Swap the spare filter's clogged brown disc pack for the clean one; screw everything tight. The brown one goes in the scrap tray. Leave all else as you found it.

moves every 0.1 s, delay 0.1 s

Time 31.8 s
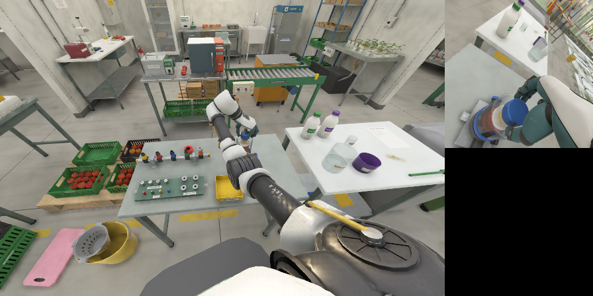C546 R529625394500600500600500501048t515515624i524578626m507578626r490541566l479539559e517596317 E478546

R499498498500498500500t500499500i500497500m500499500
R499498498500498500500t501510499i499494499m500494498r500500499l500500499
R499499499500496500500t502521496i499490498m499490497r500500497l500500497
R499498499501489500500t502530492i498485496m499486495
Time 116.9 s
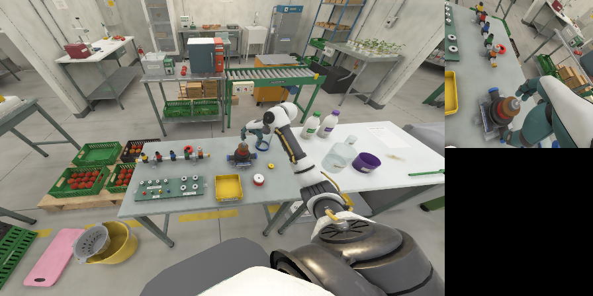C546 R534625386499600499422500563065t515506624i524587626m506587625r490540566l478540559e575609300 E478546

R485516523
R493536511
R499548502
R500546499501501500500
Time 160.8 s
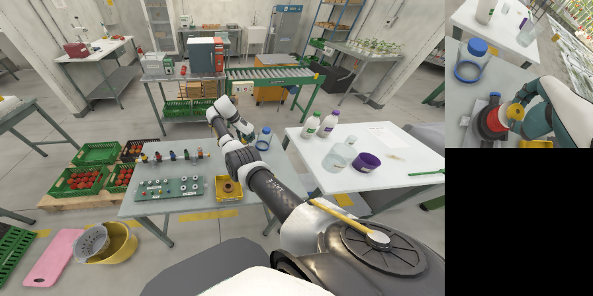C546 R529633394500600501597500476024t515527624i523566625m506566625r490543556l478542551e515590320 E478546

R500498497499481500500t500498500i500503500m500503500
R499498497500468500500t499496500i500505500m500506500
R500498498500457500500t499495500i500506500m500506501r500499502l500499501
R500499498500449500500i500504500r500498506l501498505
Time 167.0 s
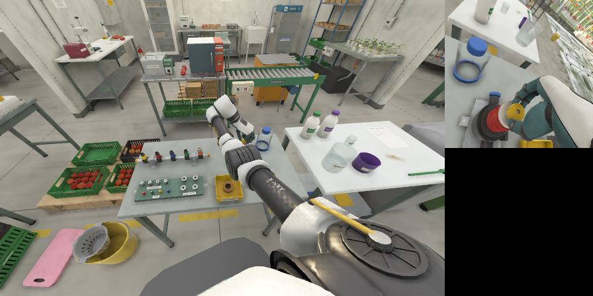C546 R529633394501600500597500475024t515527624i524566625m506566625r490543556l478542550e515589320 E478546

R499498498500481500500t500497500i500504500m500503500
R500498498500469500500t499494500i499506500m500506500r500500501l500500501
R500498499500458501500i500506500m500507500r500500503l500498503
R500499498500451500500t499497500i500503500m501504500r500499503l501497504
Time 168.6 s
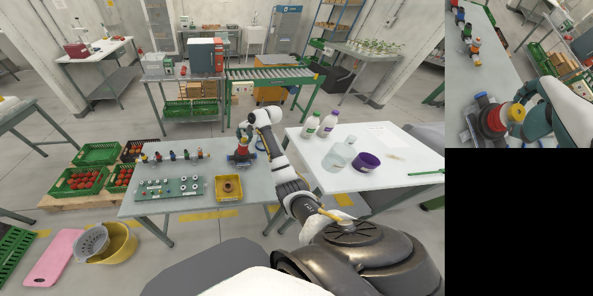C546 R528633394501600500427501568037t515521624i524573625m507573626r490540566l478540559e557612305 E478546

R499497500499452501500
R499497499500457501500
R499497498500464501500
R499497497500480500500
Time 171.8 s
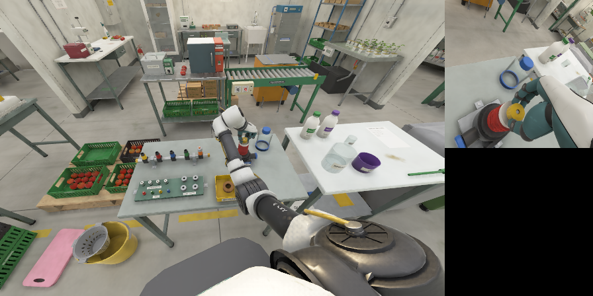C546 R529633394499600501586501551023t515527624i525565625m506565625r490541556l478542551e522611306 E478546

R499498497500546499500t502526491i497487496
R499498498500539500500t502525491
R499498497500528500500t501518494i498490497m500488495
R499498497500513500500t501520494
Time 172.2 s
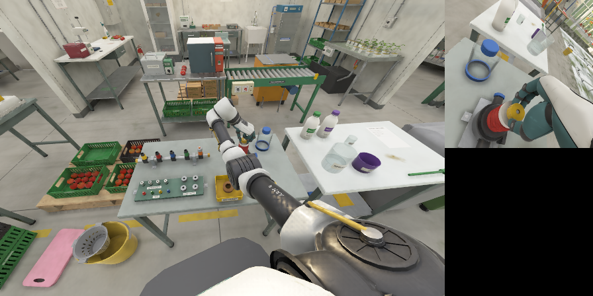C546 R529633394500600501599500487023t515527624i524565625m506565625r490543556l478542551e516594318 E478546

Rt500519494
Rt500522493i498489497m500487495
Rt501525492i498487496m500486494
Rt500517496i499491498m500490497
Rt500504499i500498499m500498499
R499498498500496500500t500498500i500502500m499501500
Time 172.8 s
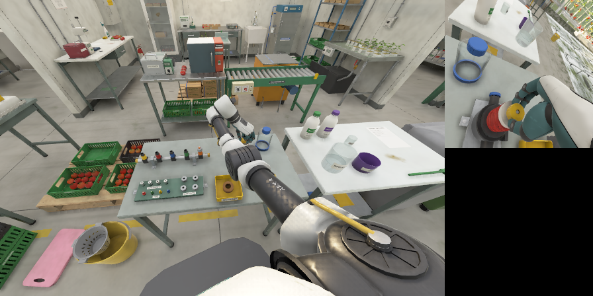C546 R529633394501600500597500475024t516526624i524565625m507565625r490543556l478542551e515589320 E478546

R499498498500488500500t500496500i499504500m499504500
R499498498500478500500t499494500i499506500m500507500r500499501l500500501
R500498498500466501500i499506500m500507500r500498504l500499504
R500499498500457500500t499498500i500504500m500504500l500499503
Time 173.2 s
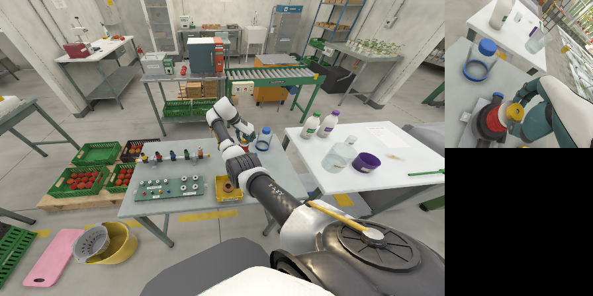C546 R529633394500600500600500496034t516522624i523571625m506571626r490542556l478542551e516595317 E478546

R500499499501450500500i500501500m500501500r500499507l501498505
R500498499501445500500l500500503
R500498499500441500500l500500503
R500498498500441500500r500500502l500500502
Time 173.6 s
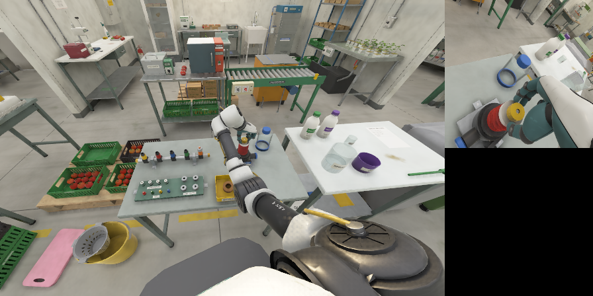C546 R529633394499600500577500563037t515520624i523573625m506573626r490541563l478540557e522612306 E478546

R500498499500441500500r500500502
R499498499501441500500
R499498499501441500500l501500501
R499498498500442500500
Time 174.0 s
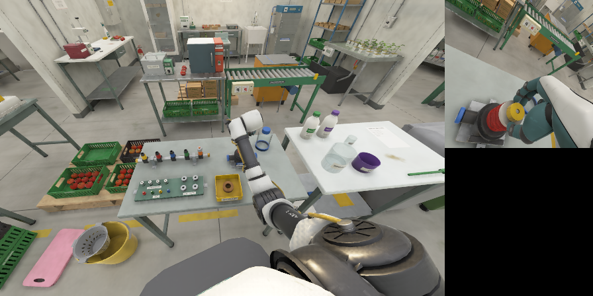C546 R529633394500600500505500600037t515520624i523573625m506573626r490541566l478540558e538619299 E478546

R499497499499443501500
R499498499499441501500l500499501
R500498499500442501500
R500498499500444501500
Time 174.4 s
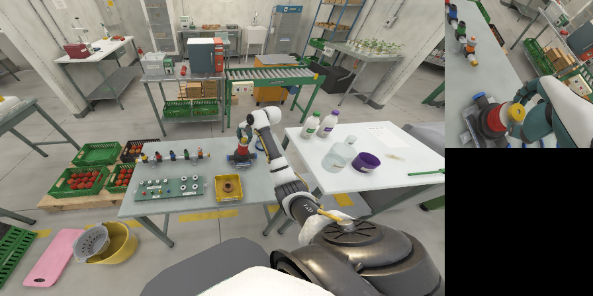C546 R528633394501600500430501572037t515520624i523573625m506573626r490541566l478539559e556614304 E478546

R499497499499448501500
R499497499499453501500
R499497499500458501500
R499497498500468500500
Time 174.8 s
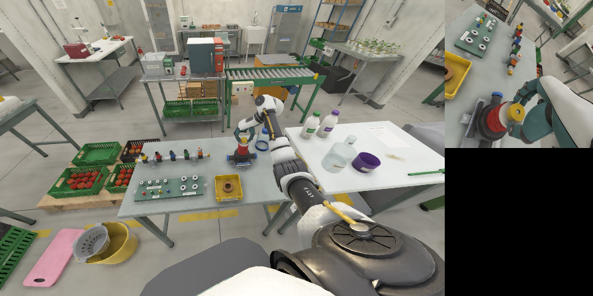C546 R528634394500600499400500510037t515520624i523573625m506573626r490541566l478539560e554601316 E478546

R499497497500482500500
hold
hold
hold
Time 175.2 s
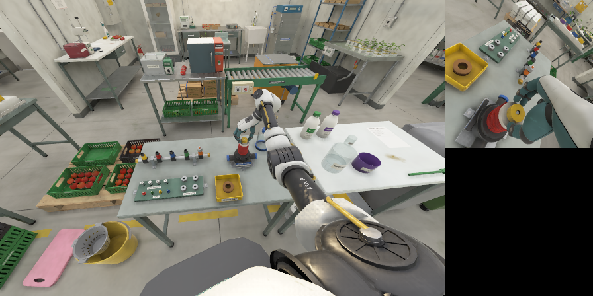C546 R529633394500600499401500487037t515520624i523573625m506573626r490541566l478539560e549592322 E478546

hold
R499498499
R499498499500501500500t500505500i500495500m500495500
hold
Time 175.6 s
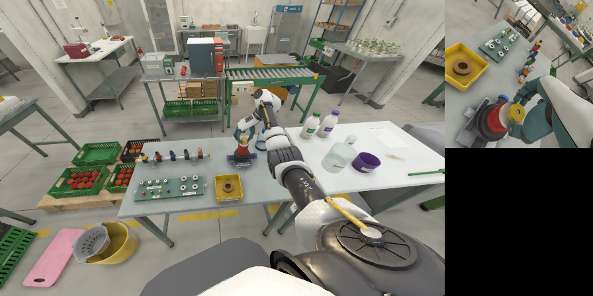C546 R529633394500600499401500487037t515521624i523573625m506573626r490541566l478539560e548592322 E478546

R500498498500502500500i500495500m500494500
Rt500499500i500495500m500494500
R499498498500502500500i500495500m500494500
R499498498501502500500t501505499i500498499m500498499
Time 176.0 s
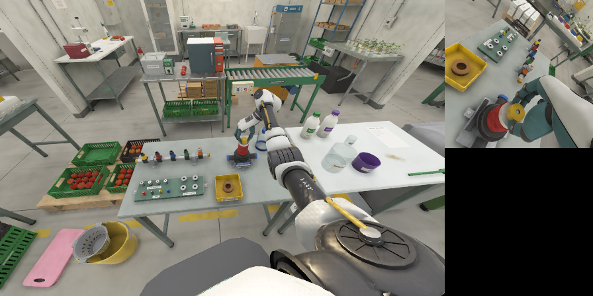C546 R529633394500600499401500489028t515523624i524567626m506567626r490541566l478539560e549593322 E478546

R500498498501507500500t502516497i499494498m500494497r500500498l501501498
R501498498500516500500t503527492i499490496m500490494r500500497
R500498498500528500500t503528491i498487496m499487494l501501497
R499498498500541499500t503527491i498486496m499485494r500500497
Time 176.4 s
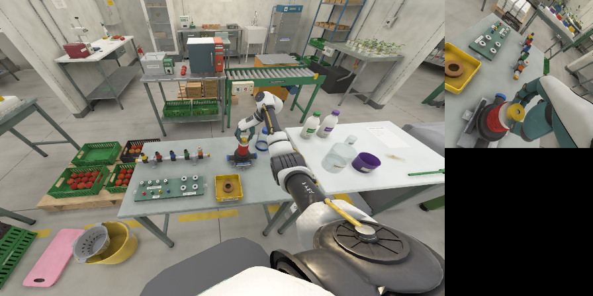C546 R529633394500600499400500505024t515526624i524566625m506566625r490541564l479540558e551596319 E478546

R499498498500550500500r500500497l501500498
R499498498500555500500l500500498
R499498498500556500500r500500497l500500498
R499498498500557500500
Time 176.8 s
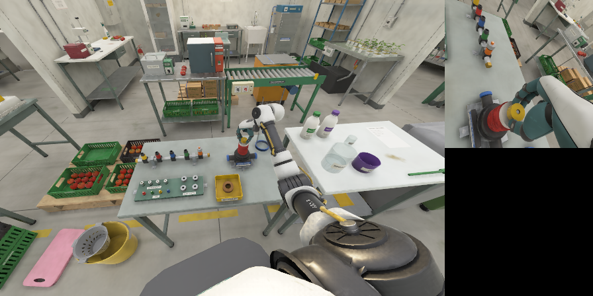C546 R528633394500600499427500568024t514527624i523566625m506566625r490541561l479540555e558610307 E478546

R499498498500558500500r500501497l500501498
R499498498500559499500
R500498498500560499500
R500498498500560499500r500501498l500501498
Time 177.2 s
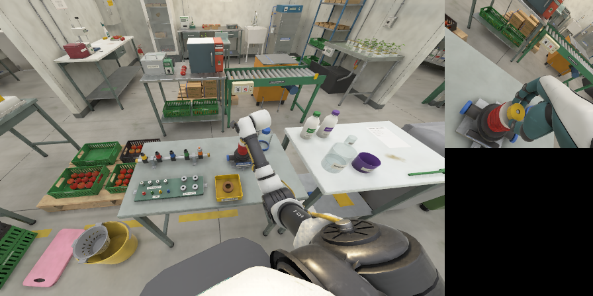C546 R529633394499600500499500600024t514527624i524566625m506566625r490541558l478541553e546619299 E478546

R499498498499559499500
R499498498499559499500
R499498498499559499500
R499498498499559499500
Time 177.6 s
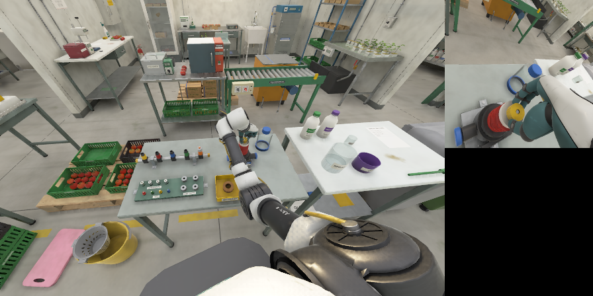C546 R529633394499600501573500569024t515527624i524566625m506565625r490542556l478542551e527616302 E478546

R499498498499557499500t502524492i498487496m500488495r500501499
R499498498499550499500t503526491i498486496m500487495
R499498498500543500500i498485495
R499498498500535500500i498486496
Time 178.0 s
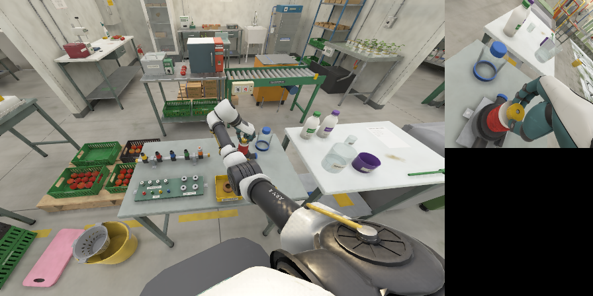C546 R529633394500600500600500501024t515527624i523566625m506565625r490543556l478542551e517601314 E478546

R499498498500521500500t501519495i499490497m500490496
hold
hold
R499498498500499500500t502517495i499491497m499491496
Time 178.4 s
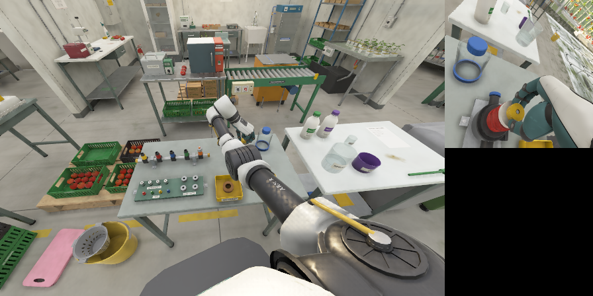C546 R529633394500600500597500475024t515526624i524566625m507566625r490543556l478542551e515589320 E478546

R499498498500497500500t501508498i499496499m500496499
R499498498500490500500t500499500i500501500m500501500
R499498498500481500500t500497500i500503500m500503500
R499498498500468500500t499496500i500504500m500504500
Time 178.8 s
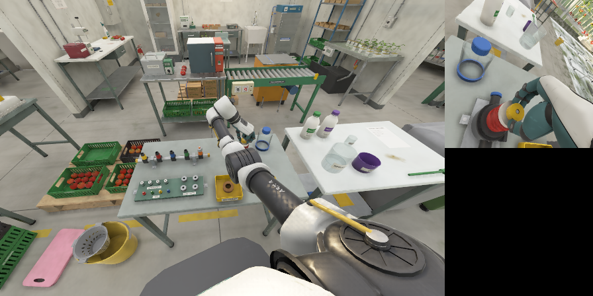C546 R529633394500600500599500484027t515525624i524567625m507567626r490543556l478542551e515592319 E478546

R500498499500458500500t499494500i500506500m500507500r500499502l500499501
R500498498501451500500t500497500i499504500m500505500r500498506l500500503
R500498498501446500500r500499504l500499504
R500499498500443500500r500497504l501497504
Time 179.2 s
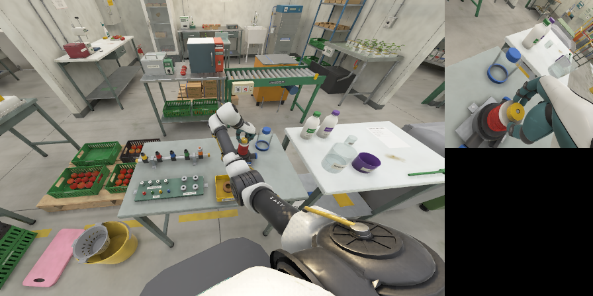C546 R529633394500600500590500543038t515520624i524573625m506573626r490541559l478541553e520607309 E478546

R500498499500441500500m500499500r500499505l501498505
R500497499500441500500
R500498499501441500500
R499498499501442500500r500500502l500500501
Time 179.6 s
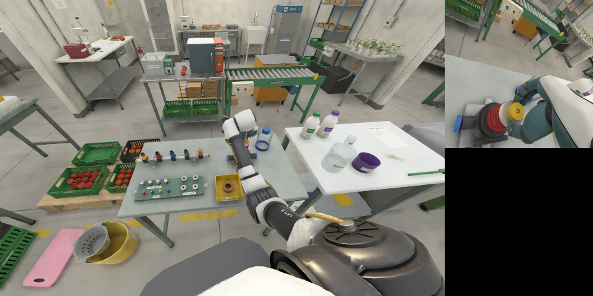C546 R529633394500600500529500596037t515520624i523573625m506573626r490540565l479539558e533618300 E478546

R499498499500442500500l500500501
R499497499499442501500
R499498499499441501500
R500498499500442501500
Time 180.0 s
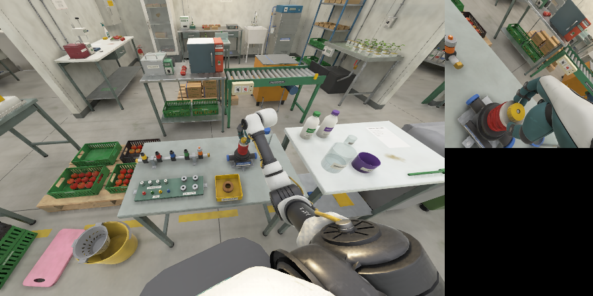C546 R528634394500600500450501587037t515520624i523573625m506573626r490540566l478539559e552617301 E478546

R500497499500444501500
R500497499499447501500
R499497499499453501500
R499497499500457501500
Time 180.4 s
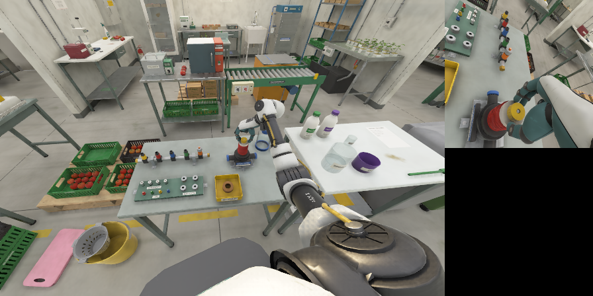C546 R529634394500600499404501528037t515520624i523573625m506573626r490540566l478539559e556605312 E478546

R499497498500464500500
R499497498500479500500
hold
hold
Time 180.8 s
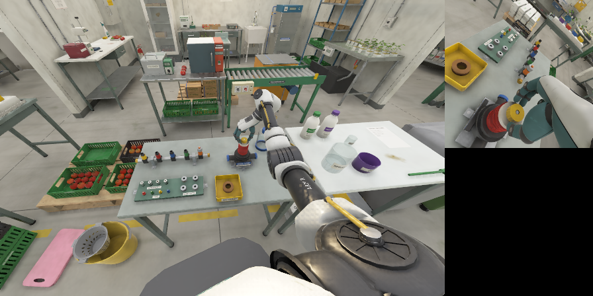C546 R529633394500600499401500487037t515520624i523573625m506572626r490540566l478539559e549592322 E478546

hold
hold
R499498498500501500500t500505500i500495500m500494500
hold
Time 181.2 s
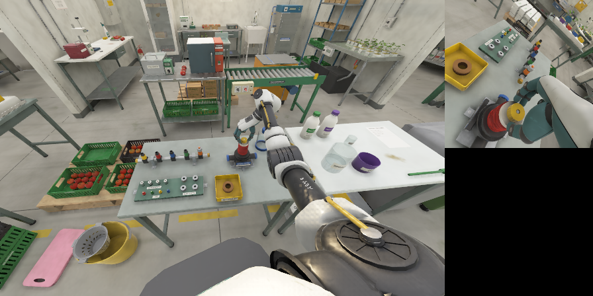C546 R529633394500600499401500488037t515520624i523573625m506572626r490540566l478539559e548592323 E478546

R499498498500502500500i500495500m500494500
Rt500504500i500495500m500494500
R500498498501502500500t500499500i500495500m500499500
R500498498501504500500i500495500
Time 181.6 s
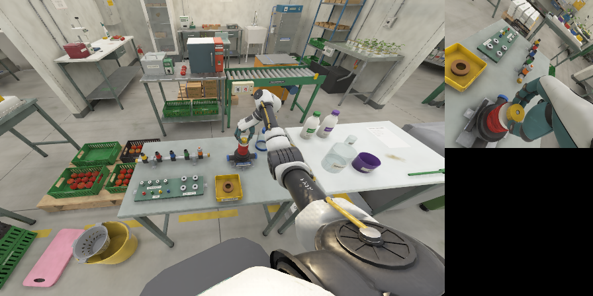C546 R528633394500600499401500490027t515524625i523566625m507566626r490540566l478539559e549593322 E478546

R500498498500512500500t500505499i500498499m500495498
R500499498500521500500t501516497i499493498m499490497r500501498l501500498
R501499499500535499500t502525493i499489496m499486495r500500497
R500498498500546500500t503526492i498488496m499486494l501500497
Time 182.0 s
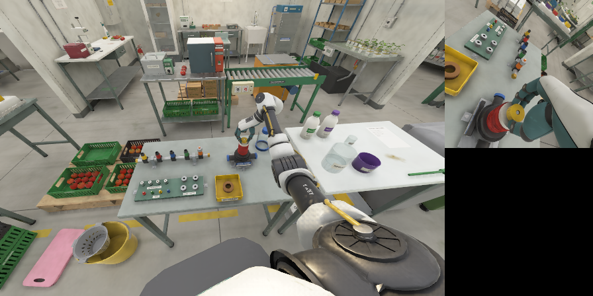C546 R529633394500600500401500511024t515525624i524565625m506565626r490540565l479539559e553598318 E478546

R500498498500552500500t503528490i498486495m500485493r500500497
R500498498500555500500r500500497l501500497
R499498498500557500500t504526491
R499498498501558500500m499484493r500500497l500500498
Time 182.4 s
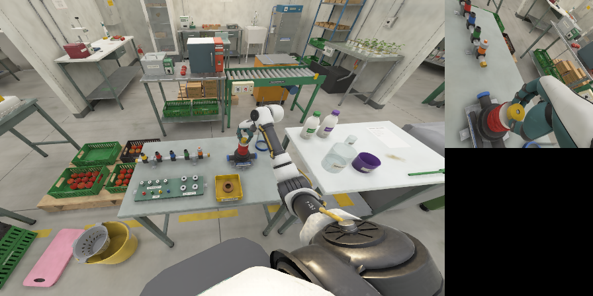C546 R529633394499600499434500575023t514527624i524565625m507566626r491540561l479539555e558611305 E478546

R499498498500558499500l500500498
R499498498500559499500
R499499498500559499500r499501498l500501498
R499499498500560499500
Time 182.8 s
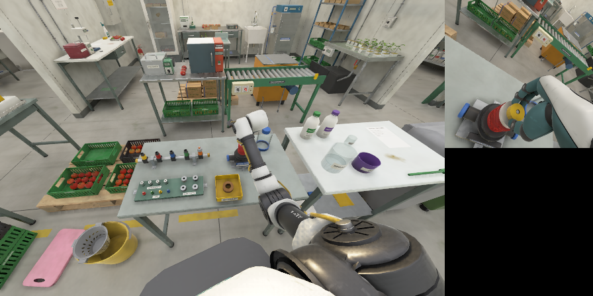C546 R529633394499600500509500600023t515527624i524564625m507565626r491540559l479539553e543619299 E478546

R499498498499559499500
R499498498499559499500r500501499l500501499
R499498498499559499500
R499498498499559499500
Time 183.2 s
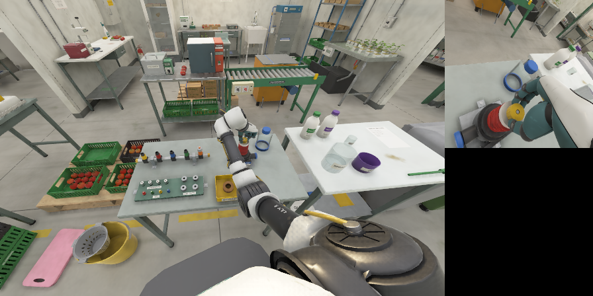C546 R529634395499600501580500560023t515527624i524564625m507565625r490541557l479541552e525615303 E478546

R499498498499553499500r500501499l500501499
R499498498500546499500
R499498498500540500500
R499498498500528500500
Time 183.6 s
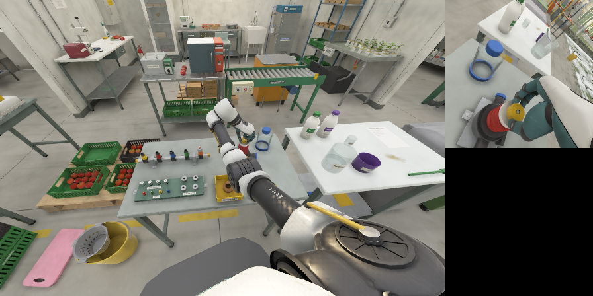C546 R529634394500600500600500494023t515527624i524564625m507565625r490542556l478542551e517598315 E478546

R499498498500513500500
hold
hold
Rt502518495i498491497m499490496r500501500
R499498498500497500500t500504499i499498499m500497499r500501500
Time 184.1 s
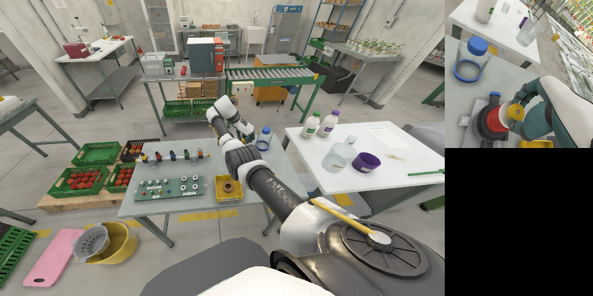C546 R529634394500600500597500476023t515527624i524564625m507565625r490542556l478542551e515589320 E478546

R499498497500490500500t500498500i500501500m500501500r500499500
R499498497500481500500t500496500i500503500m500503500r500499500
R499498498500469500500t499494500i500506500m500507500r500499501l500500501
R499498499500459500500t499494500i500507500m500508500r500499504l500498504
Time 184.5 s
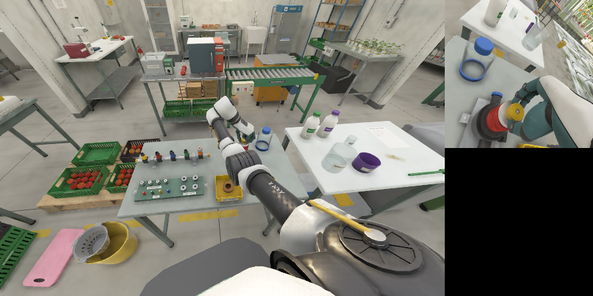C546 R529634394500600500599500489028t516524624i524567625m506567626r490542556l478542551e516595317 E478546

R500499499501451500500t500497500i499505500m500505500l501497504
R501498498501446500500t499500500i499502500m500501500r500499507l500499504
R501498498500443500500t500501500l500500502
R500498499500441500500i500499500r500500504l500500502
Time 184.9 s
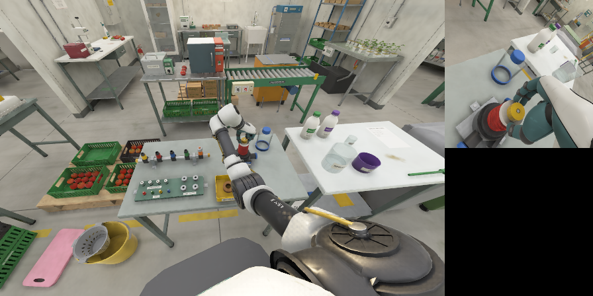C546 R529634394499600500586500551039t515520624i524574625m506574626r490540561l478539555e522611306 E478546

R499498499500440500500r500500502
R499498499501440500500r500500502l500500502
R499497499501441500500
R499498499500442500500l500500502
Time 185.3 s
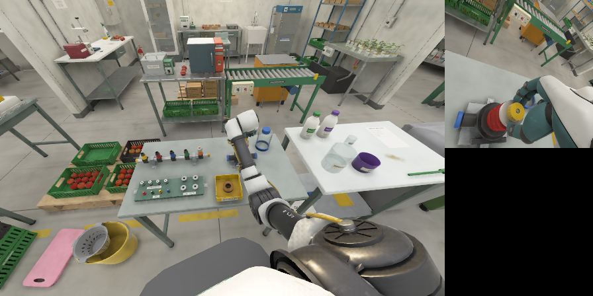C546 R529634394500600500519500598037t515520624i524573625m506573626r490540565l478539557e537619299 E478546

R499498499500443501500l501499502
R500498498499442501500
R500497498499442501500
R500497499499444501500
